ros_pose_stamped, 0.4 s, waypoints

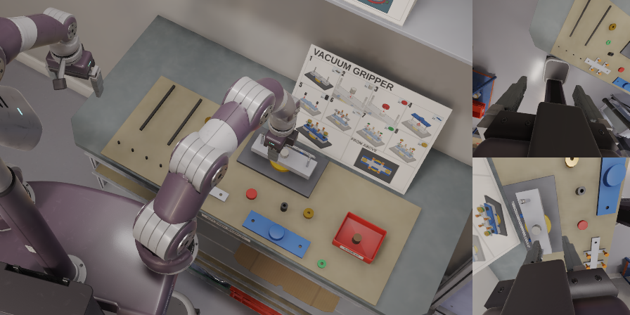R 477 -360 142, 1 -1 -100, -97 25 -1, 43. L 396 142 370, 0 0 -100, 0 -100 0, 94. Base. Camera -349 -407 1627, 46 9 -88, 25 -97 3
right_pose: {position: {x: 0.4775, y: -0.3597, z: 0.1417}, orientation: {x: -0.611, y: 0.792, z: -0.007, w: 0.000}}
right_gripper: {position: 0.0428}
left_pose: {position: {x: 0.3961, y: 0.1422, z: 0.3699}, orientation: {x: 1.000, y: 0.000, z: 0.001, w: 0.002}}
left_gripper: {position: 0.0940}
base: {forward: 0.0000, left: 0.0000, turn_left: 0.000}

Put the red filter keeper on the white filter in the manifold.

right_pose: {position: {x: 0.4015, y: -0.3221, z: 0.1231}, orientation: {x: -0.611, y: 0.792, z: -0.002, w: -0.002}}
left_pose: {position: {x: 0.3960, y: 0.1423, z: 0.3701}, orientation: {x: 1.000, y: 0.000, z: 0.002, w: 0.002}}
